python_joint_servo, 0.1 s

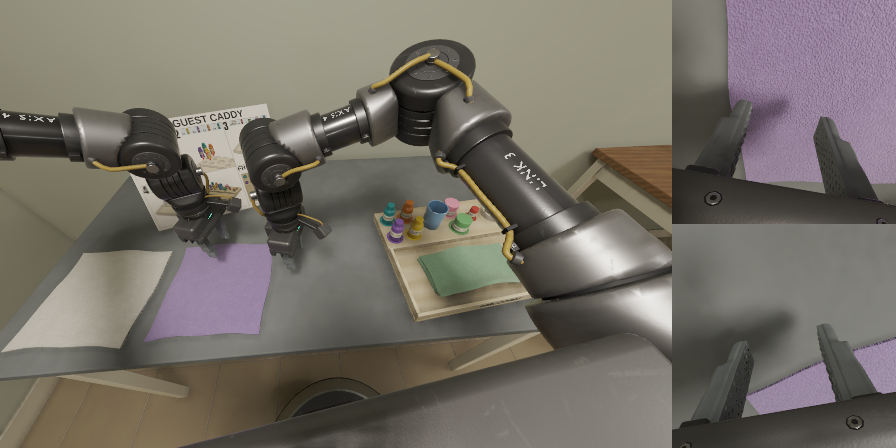R joints 104 -4 -106 97 -72 12 123, 455 22 82, 0 -1 -100, -93 37 0, 50. L joints 113 24 -125 103 -61 14 56, 527 208 83, 0 0 -100, -93 36 0, 49. Torso joints 661. Base. Head -11 49. Camera 127 -15 554, 65 -13 -75, -20 -98 0
right.servo_j([1.824, -0.067, -1.849, 1.699, -1.253, 0.211, 2.138])
right.gripper.move(0.050)
left.servo_j([1.964, 0.415, -2.173, 1.806, -1.067, 0.252, 0.974])
left.gripper.move(0.049)
torso.move(0.661)
base.move(0.000, 0.000, 0.000)
head.move(-0.200, 0.850)

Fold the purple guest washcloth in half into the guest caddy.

right.servo_j([1.823, -0.064, -1.849, 1.703, -1.252, 0.209, 2.139])
left.servo_j([1.965, 0.412, -2.173, 1.806, -1.068, 0.252, 0.976])
base.move(0.000, 0.000, 0.097)
